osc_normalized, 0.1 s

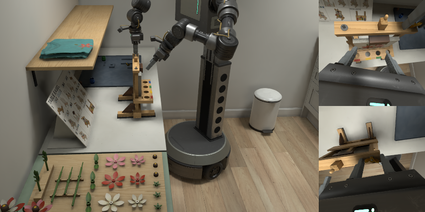R 549 63 1093, 0 -1 -100, -36 -93 1, 47. L 536 220 1074, 46 -43 -78, -67 -74 1, 82. Base. Camera 1275 1605 1734, -43 -75 -51, -87 50 1

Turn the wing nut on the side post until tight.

[0.002, 0.001, 0.000, 0.004, 0.008, 0.356, 0.15, 0.000, 0.000, 0.000, 0.000, 0.000, 0.000, -0.49, 0.000, 0.000, 0.000]
